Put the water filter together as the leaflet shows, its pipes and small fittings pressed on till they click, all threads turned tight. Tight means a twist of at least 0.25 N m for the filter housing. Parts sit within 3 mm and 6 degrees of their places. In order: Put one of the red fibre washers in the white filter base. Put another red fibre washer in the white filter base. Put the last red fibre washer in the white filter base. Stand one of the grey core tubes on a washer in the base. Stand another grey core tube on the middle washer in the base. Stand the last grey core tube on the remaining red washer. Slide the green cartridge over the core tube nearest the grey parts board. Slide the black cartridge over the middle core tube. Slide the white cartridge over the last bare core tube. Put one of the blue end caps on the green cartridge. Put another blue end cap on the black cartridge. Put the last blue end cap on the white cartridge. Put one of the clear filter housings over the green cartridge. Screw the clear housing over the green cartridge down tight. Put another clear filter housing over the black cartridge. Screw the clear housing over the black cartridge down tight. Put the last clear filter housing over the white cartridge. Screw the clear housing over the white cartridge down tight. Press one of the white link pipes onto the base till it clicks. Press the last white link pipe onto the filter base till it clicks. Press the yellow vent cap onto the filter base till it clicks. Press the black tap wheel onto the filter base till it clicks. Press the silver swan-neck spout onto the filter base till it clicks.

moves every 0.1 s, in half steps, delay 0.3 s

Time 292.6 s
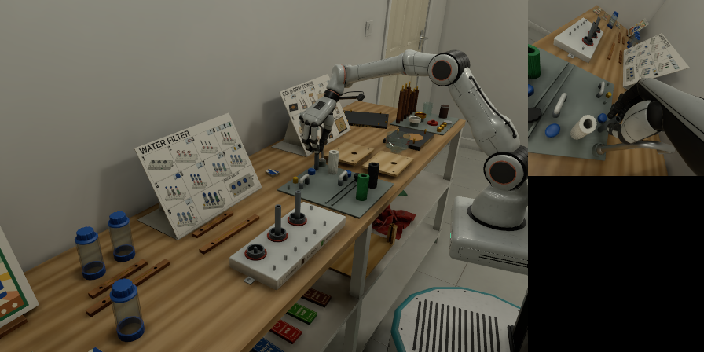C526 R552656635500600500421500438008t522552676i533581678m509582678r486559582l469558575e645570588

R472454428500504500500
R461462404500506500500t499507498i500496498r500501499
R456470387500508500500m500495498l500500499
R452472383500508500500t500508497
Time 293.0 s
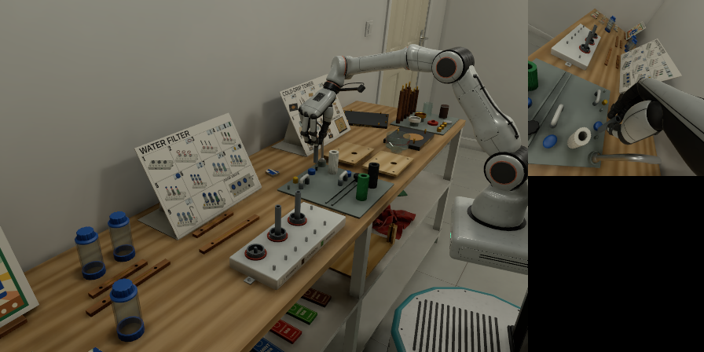C526 R549645627500600500420500440008t522552676i533581678m509582678r486560581l469560573e647565582

R451470378500508500500t500509497
R451470378501510502500r499501499
R453470380500510503500i499496499
R453470380500510503500l501500500
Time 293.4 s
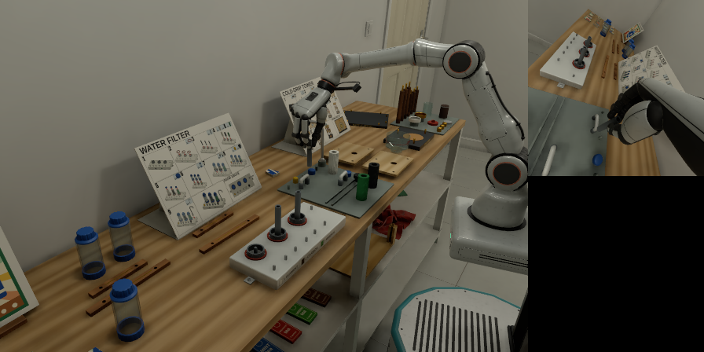C526 R540640605501600500417501444008t521552676i534580677m509582678r486561580l468560572e648560573

R453470380500510503500
R453470380500510503500
R453470380500512503500
R453470380498512504500
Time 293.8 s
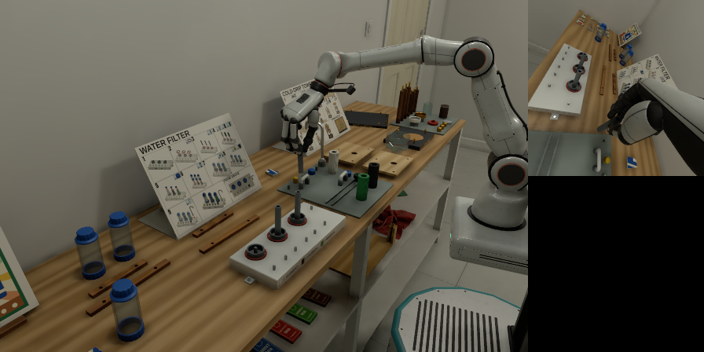C526 R530634579501600501413501451008t521552676i534580677m509582678r485561579l468560572e650556561

R453470380498510504500
R450470380498510501500
R450470380498510501500
R454472381500510503500
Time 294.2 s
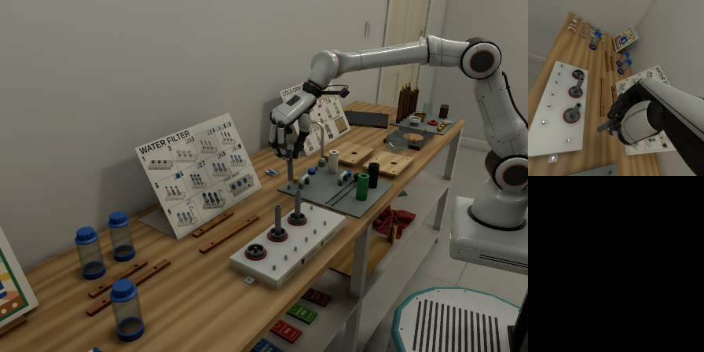C526 R519628552501600500409501459008t521552676i534580678m509582678r485561579l469560572e648556553

R454474381500510503500
R451476378500510503500
R452490383500508503500
R454506381498506504500
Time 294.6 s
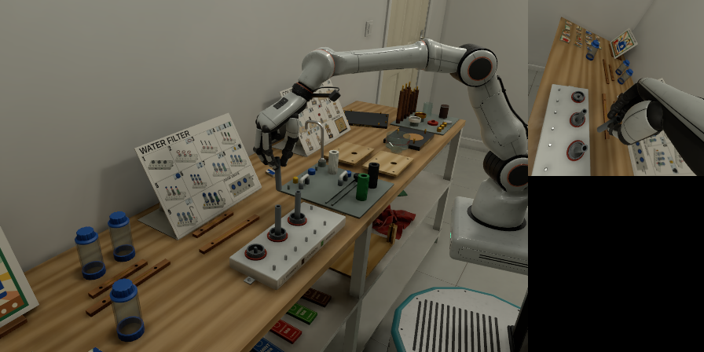C526 R509622526501600500406501466008t521552676i534580678m509582678r485561579l469560572e642559545

R460530399498506504500
R469552420500504503500
R480564447
R489566473
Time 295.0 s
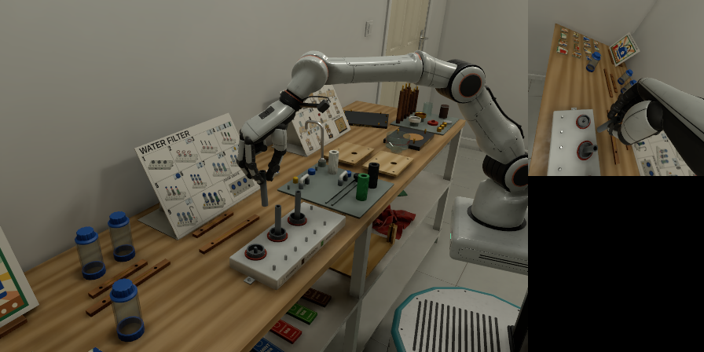C526 R499622500501600500404501472008t521552676i534580678m509582678r485561579l469560572e630567535

R495556491
R500544500
R502528503
hold
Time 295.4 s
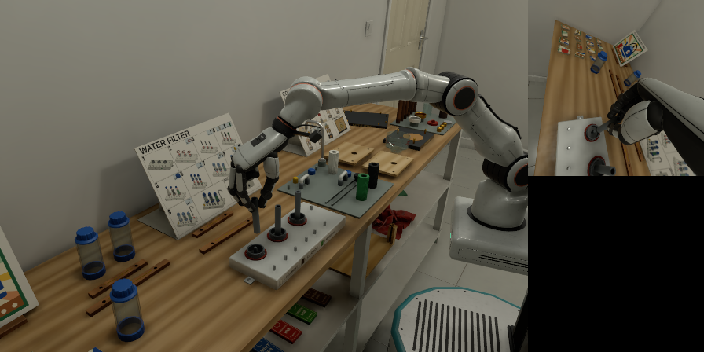C526 R494635489501600501404501473008t521552676i534580678m509582678r485561579l469560572e624574529

hold
hold
hold
hold
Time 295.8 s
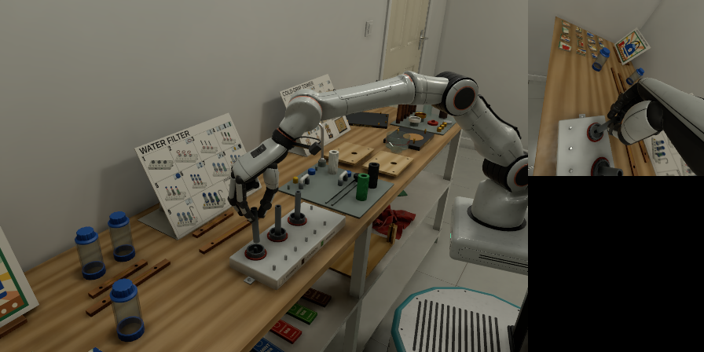C526 R494641489500600500404500473008t521552676i534580678m509582678r485561579l469560572e624574529

hold
R504498502
R505496504
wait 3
R501498502
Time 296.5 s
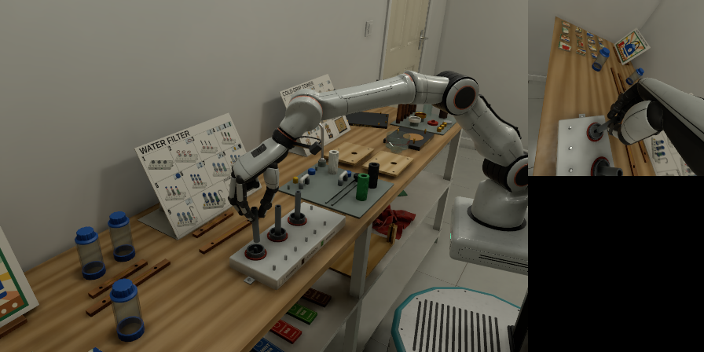C526 R494641489500600500404500473008t521552676i534580678m509582678r485561579l469560572e625573529

hold
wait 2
R503508500500500503500
R503516500499500506500t500508498
R504518499499500506500
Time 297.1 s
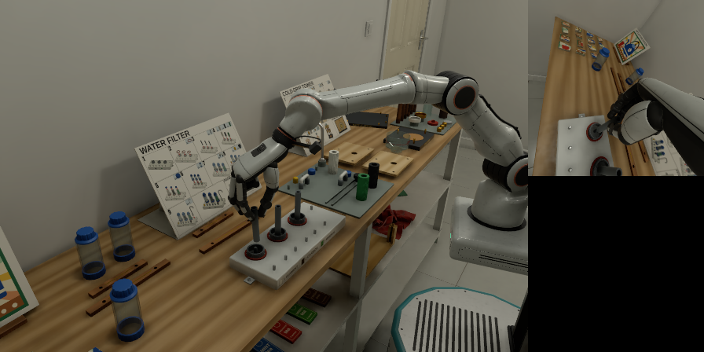C526 R494641490500600500404500473008t521552676i534580678m509582678r485561579l469560572e625574529

R504514499
R503508500
hold
hold
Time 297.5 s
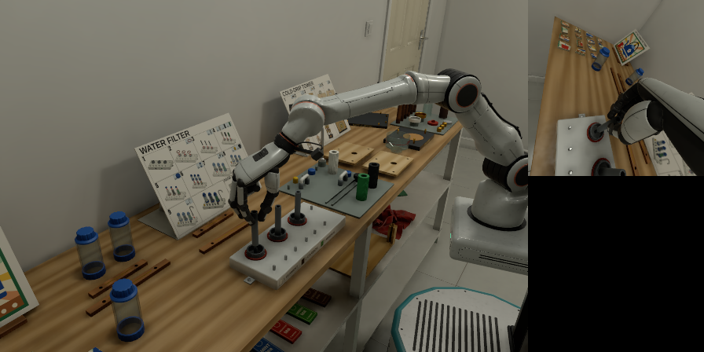C526 R494644489497600500404497473008t521552676i534580677m509582678r485561579l469560572e626572530

hold
R503500500
R503504500
R503506500
R503508500
R504508502
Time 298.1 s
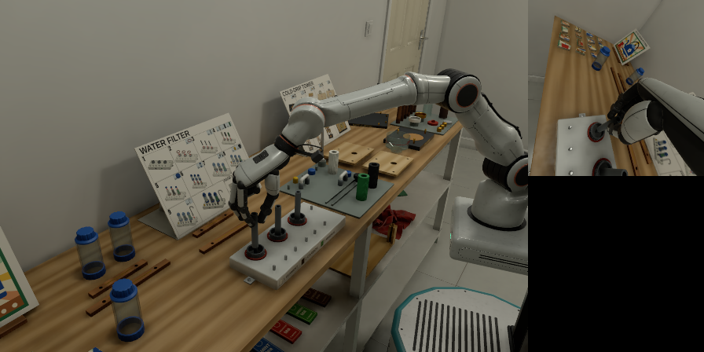C526 R494645489497600500404497473008t521552676i534580677m509582678r485561579l469560572e626572530

R504508502
R501506502
R501506502
R503508500
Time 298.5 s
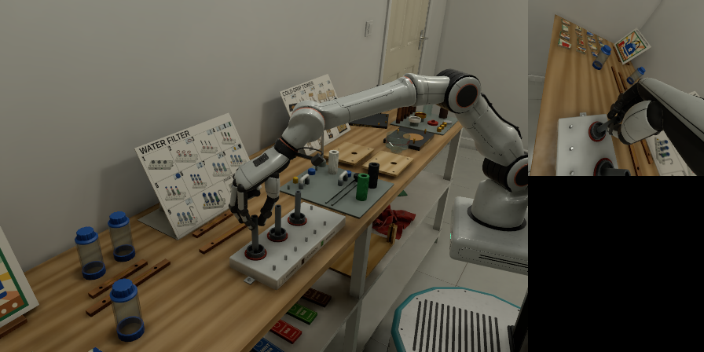C526 R494647489497600500404497473008t521552676i534580677m509582678r485561579l469560572e626572529

R503508500
R503506500
R503506500
R503506500
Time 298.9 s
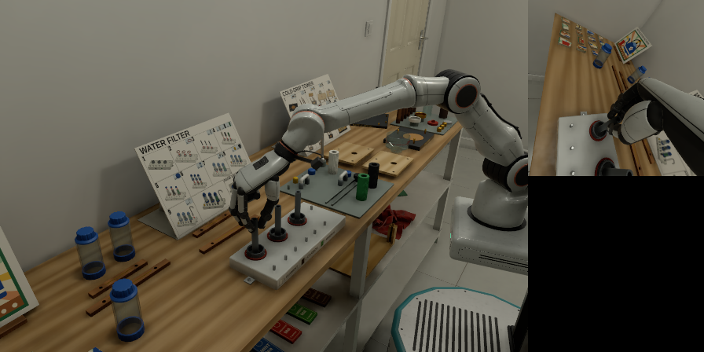C526 R494650489497600500404497473008t521552676i534580677m509582678r485561579l469560572e625573529

R503504500
R503502500
hold
R503498500
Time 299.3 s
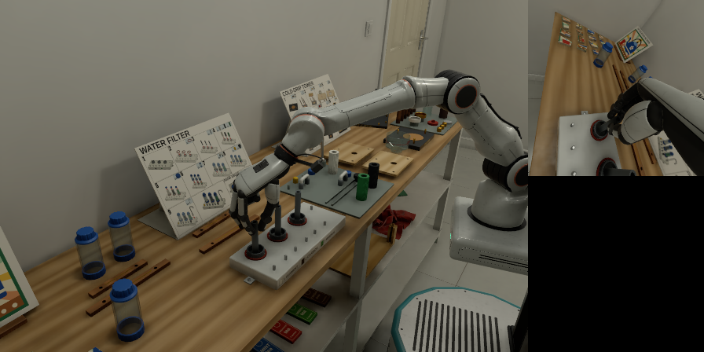C526 R494651489497600500404497473008t521552676i534580677m509582678r485561579l469560572e625573529

Ri498495498m500494498
R501498502
hold
hold
hold
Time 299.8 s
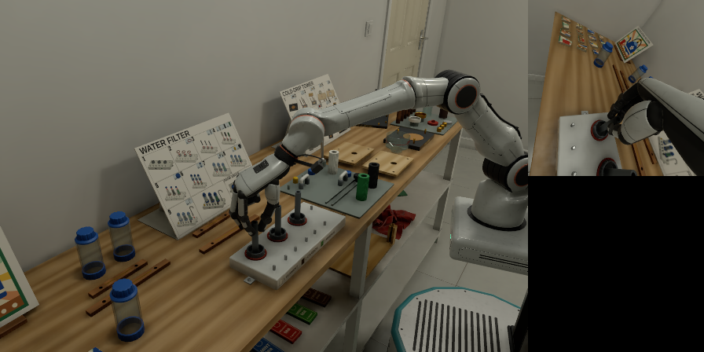C526 R494652489497600500404497473008t521552676i533580677m509582678r485561579l469560572e625573529

Rt501507498i500497499m500496498
Rt500503499i500499499m500498499
Rt500499500i500501500m500501500l500500501
Rt500499500l500500501
Rt500498500i500502500m500502500l501500500
Rt500498500i500503500m500503500l501500500
Rt500495500i500506500m500506500r500499501l501499501
Rt500494500i500507501m500506500r501497504l501498505
Rr501495506l501496507
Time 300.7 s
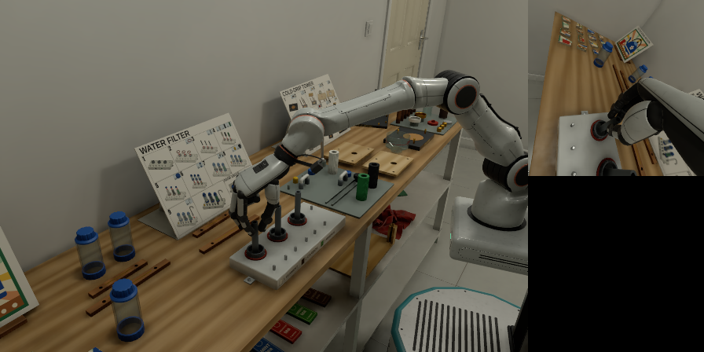C526 R494652489497600500404497473011t521550677i533581677m509583678r485561579l468560573e625573529

Rr500498508l501499504
Rr500499506l501497505
Rr500499505l501498504
Rr500500503
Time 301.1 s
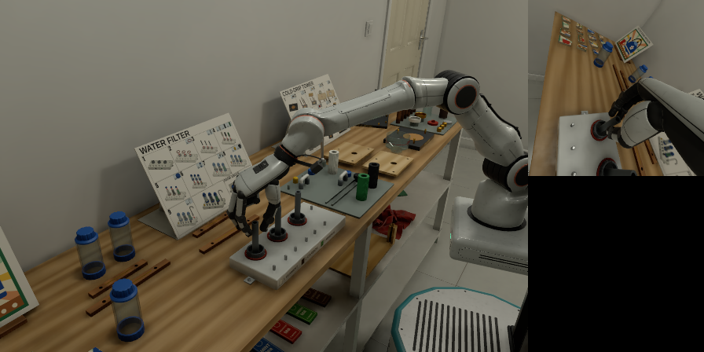C526 R494652489497600500404497473024t521544677i533588678m509590678r486558584l469557577e625573529

Rr500500503l501500502
Rl501501502
R504494502t500498500i500503500m500502500r500500502
R504476502t500492500i500509500m500508500l500501501
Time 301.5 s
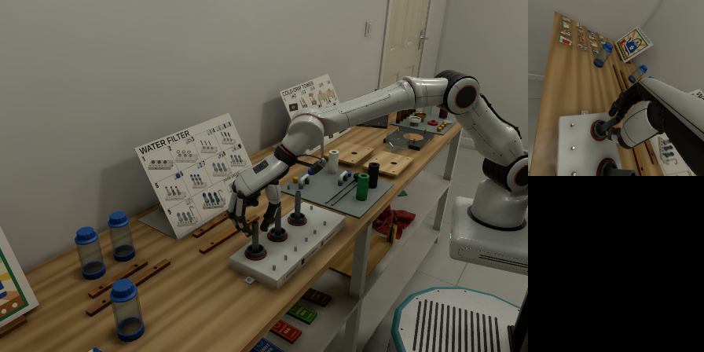C526 R494652489497600500404497473025t521543676i533589678m509590678r486557591l470554582e625573529

R504454502t500490500i500510500m500510500
R514434512
R528430526
R555446551
R580478574
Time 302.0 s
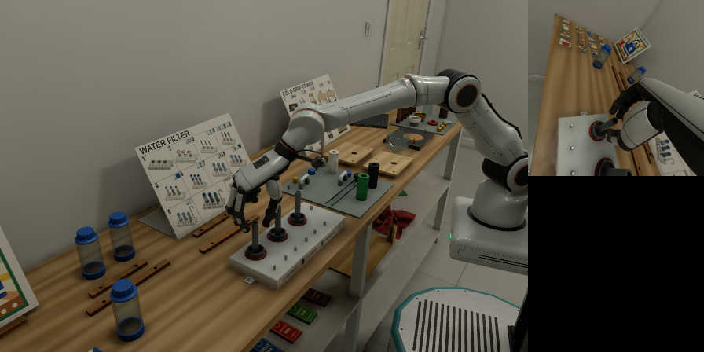C526 R494647489497600500404497473039t521536677i533597678m509597678r486557593l470555584e626572530

R593496587
R595500591500500497500
R594502589
R595502586
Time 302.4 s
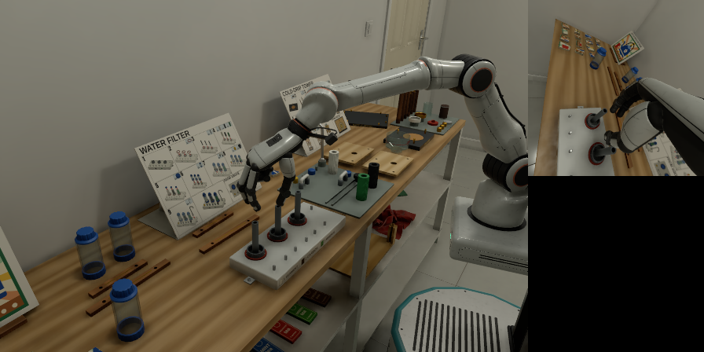C526 R505637500496600500404496473046t521533676i533600678m509600678r486557593l470556584e638562535

R596502588501500494500
R595502591
R594502589
R597502589
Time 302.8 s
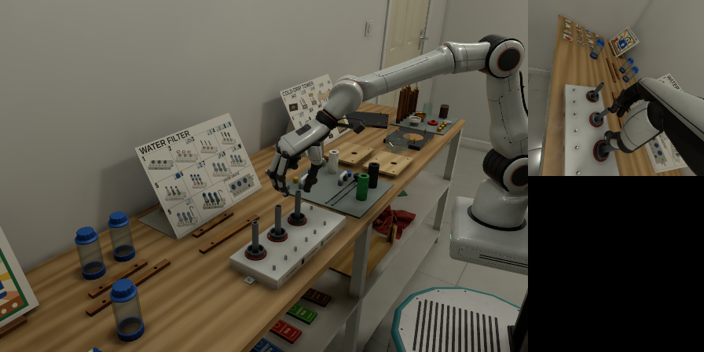C526 R525637519496600499404496473046t521533676i533600678m509600678r486557593l470556584e658551542

R597502589502500493500
R595502591
R595502591
R594502589
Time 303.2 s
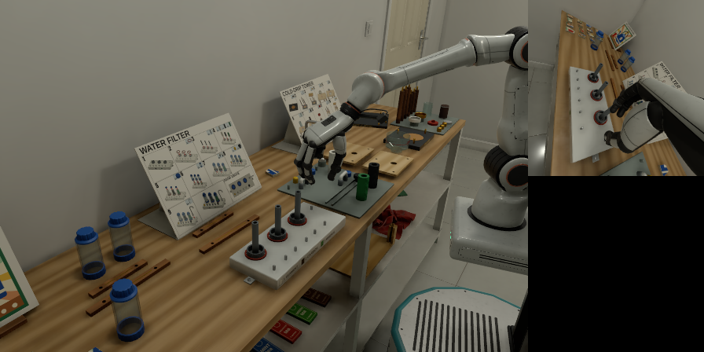C526 R545638538496600499404496473046t521533676i533600678m509600678r486557593l470556584e676547545

R593502587
R588504584
R579512576502500493500
R569522566
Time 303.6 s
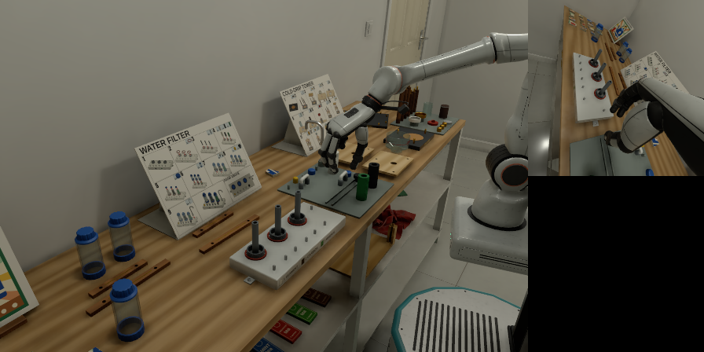C526 R567638560497600499404497473046t521533676i533600678m509600678r486557593l470556584e695547542

R550536548
R533546533
R517546515
R506536505
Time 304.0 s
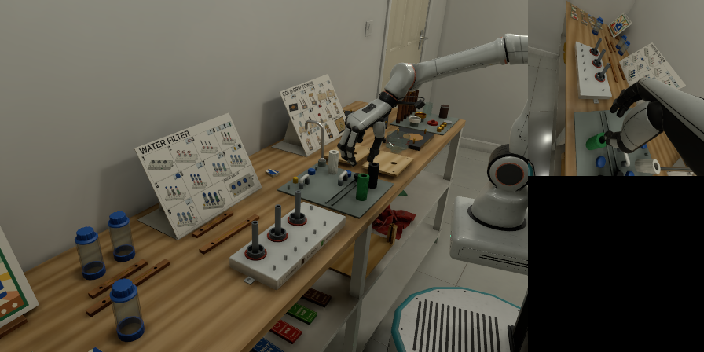C526 R582641574498600500404498473046t521533676i533600678m509600678r486557593l470556584e698548538

R501522502
hold
hold
hold
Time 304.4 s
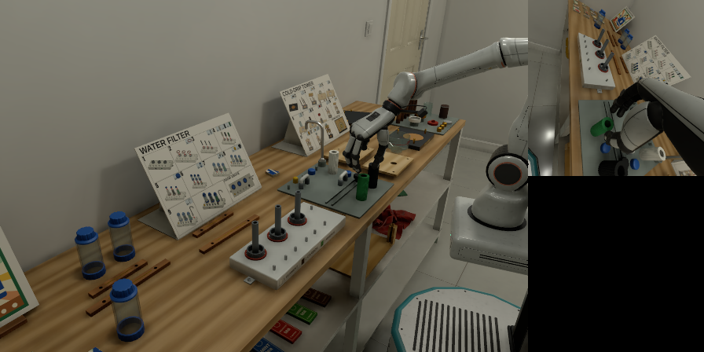C526 R586650578499600500404499473046t521533676i533600678m509600678r486557593l470556584e696547538

hold
hold
hold
R500500500
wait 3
R498512497
R496526495
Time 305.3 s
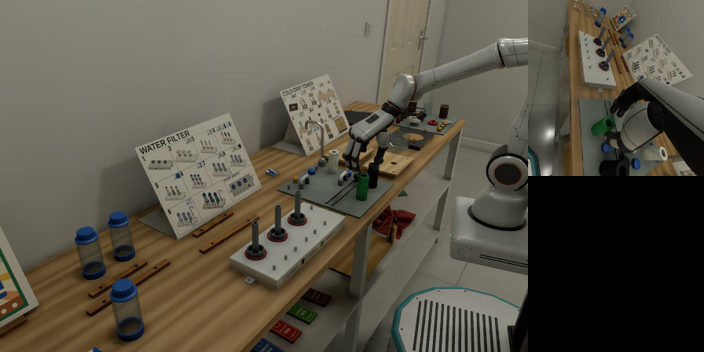C526 R586651578500600501404500473046t521533676i533600678m509600678r486557593l470556584e695547539

R498536497
R500536500
R502530499
R503522500
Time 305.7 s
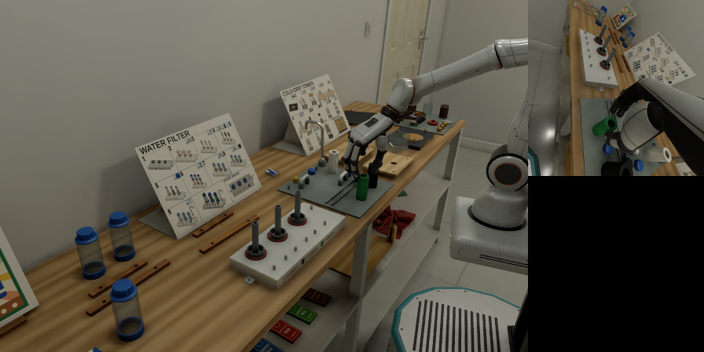C526 R585655577500600500404500473046t521533676i533600678m509600678r486557593l470556584e694547540

hold
hold
R500498500
hold
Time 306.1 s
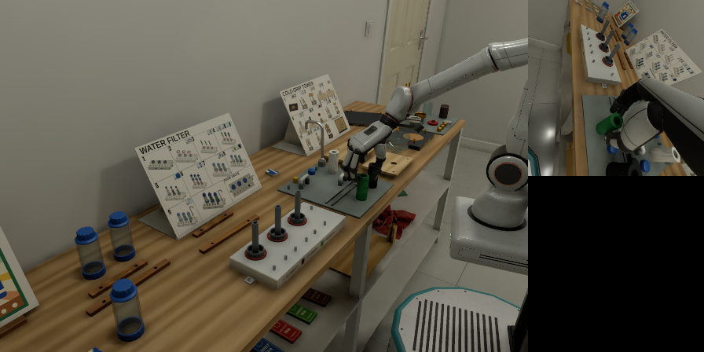C526 R585661577500600500404500473046t521533676i533600678m509600678r486557593l470556584e691547542

Rt501503500i500497500m500497500
Rt501506500i500495500m500495500
Ri500495500
Rt500504500i500495500m500495500
Rt500503500i500495500m500495500
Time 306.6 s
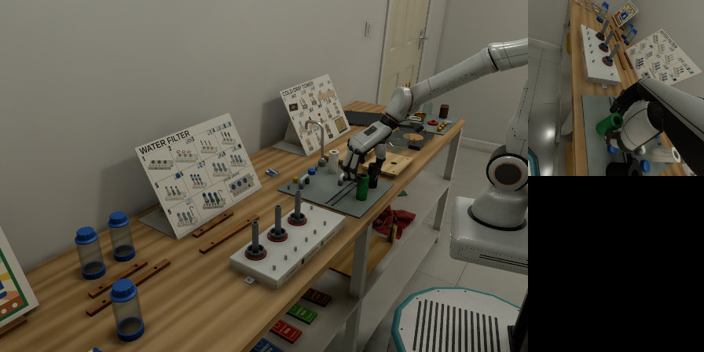C526 R585661577500600500404500473043t521534676i533598678m509599678r486557593l470556584e691547542

Rt500503500i500495500m500495500
Rt500499500i500499500m500495500
Rt500505499i500498499m500498499
Rt501511497i499496498m499497498r500501496l500501497
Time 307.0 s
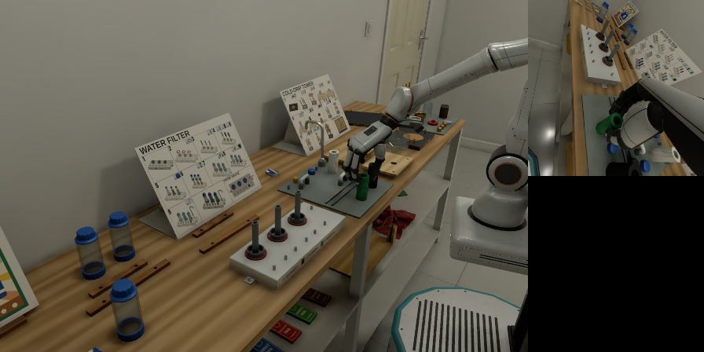C526 R585661577500600500404500473032t522539677i534591678m509592678r486557593l470556584e691547542

Rt501514497i499494499m499496498r500500496l501501496
Rt500510498i499496499m500496499r500500496
Ri500494499r500500496l501501496
Rt500509498m500495498r500500496
Rt501510498r500501496l500501497
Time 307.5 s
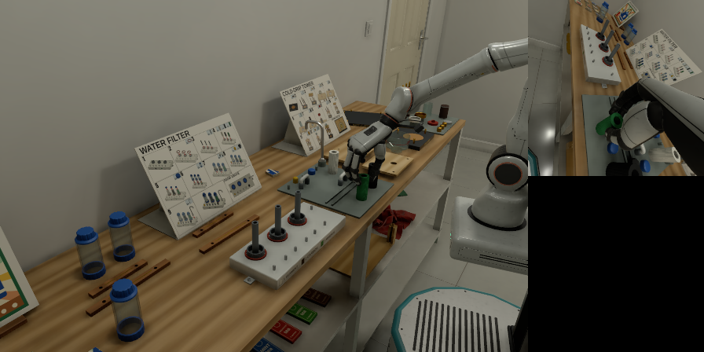C526 R585661577500600500404500473030t522541676i533591678m509592678r486557590l470556581e691547542

Rr499501496l500501497
R500498500t501511497r499501496l500501497
R500486500t501512497m500495498r499501496l500501497
R499472498l500501497
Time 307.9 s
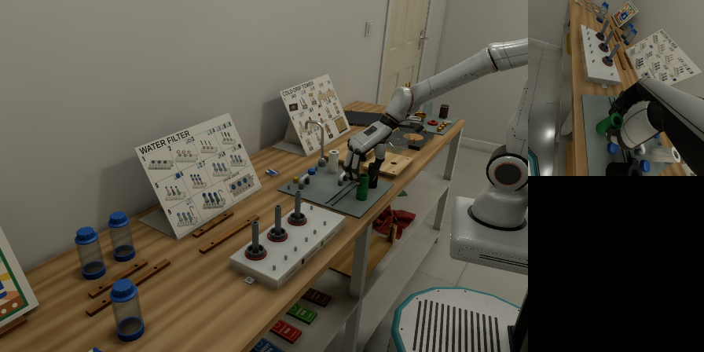C526 R585661577500600500404500473030t522540676i534590678m509591678r486558585l470558577e691547542

R490458490t501512497i498494498m500494498r500502498
R477452483
R454448467t501514497i499493498r500502499
R438450452i499493498
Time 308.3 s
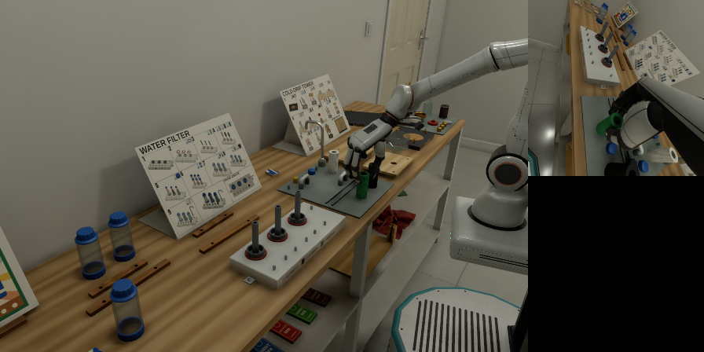C526 R585658577500600500404500473029t522541676i534591678m509592678r486558581l469559574e692547541

R422448439498500501500r499502499
R416446434
R413446433498500501500
R416448434
